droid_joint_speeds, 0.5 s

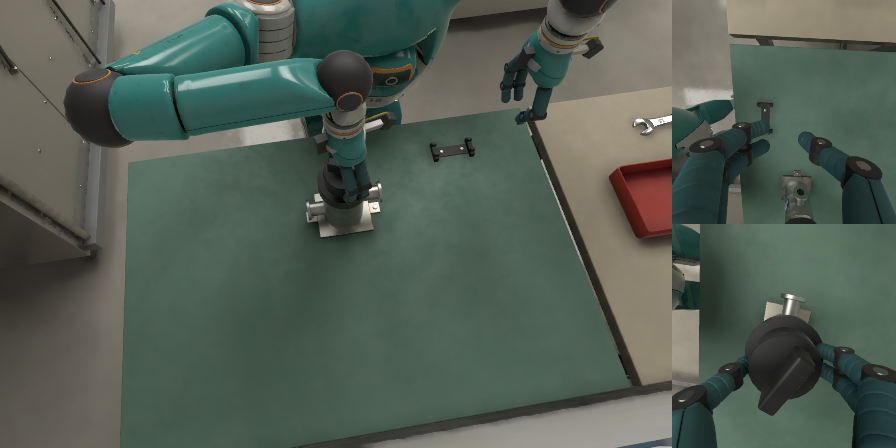R joints 124 86 -75 135 -64 90 -103, 339 -202 164, 0 0 -100, 100 0 0, 67, tips 0 -43 145, 12 41 147, -12 42 146. L joints 143 69 -88 121 -56 86 63, 368 117 214, -1 -1 -100, 96 -27 0, 30, tips 0 24 145, 12 -23 146, -12 -23 147. Torso joints 415. Base. Camera 680 -364 833, -36 15 -92, 41 91 -1

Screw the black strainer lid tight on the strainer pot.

[0.02, 0.00, -0.02, 0.00, 0.00, -0.01, 0.63, 0.61, 0.000, 0.054, -0.014, 0.000, -0.042, -0.008, 0.000, -0.045, -0.008, 0.00, 0.00, 0.00, 0.00, 0.00, 0.00, 0.00, 0.76, 0.000, 0.000, 0.000, 0.000, 0.000, 0.000, 0.000, 0.000, 0.000, 0.000, 0.000, 0.000, 0.000]
